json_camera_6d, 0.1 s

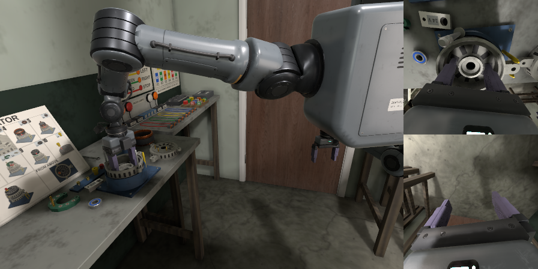R 624 124 1135, 7 92 38, -100 8 -3, 94. L -273 112 790, 6 92 38, 59 -34 73, 64. Base. Camera 1288, -7 -92 -38
{"right": {"position": [0.624, 0.124, 1.135], "rotation": [0.059, 0.376, -0.925, -0.996, 0.084, -0.029], "gripper": 0.094}, "left": {"position": [-0.273, 0.112, 0.790], "rotation": [-0.808, -0.177, 0.562, 0.586, -0.342, 0.735], "gripper": 0.064}, "base": [0.000, 0.000, 0.000]}

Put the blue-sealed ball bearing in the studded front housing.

{"right": {"position": [0.624, 0.123, 1.135], "rotation": [0.059, 0.377, -0.925, -0.996, 0.084, -0.029], "gripper": 0.094}, "left": {"position": [-0.274, 0.109, 0.789], "rotation": [-0.808, -0.177, 0.561, 0.585, -0.342, 0.735], "gripper": 0.064}, "base": [0.000, 0.000, 0.000]}
